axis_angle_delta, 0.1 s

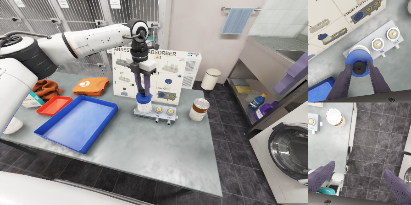R 404 -308 355, 0 0 -100, 0 -100 0, 128. L 540 156 170, 0 0 -100, -44 -90 0, 41. Base. Camera 149 17 504, 69 15 -71, 21 -98 0

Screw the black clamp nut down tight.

right position: 0.0 0.0 0.0
left position: 0.0 0.0 0.1; rotation: 0.00 0.00 1.00 26.5
base: 0.0 0.0 0.0
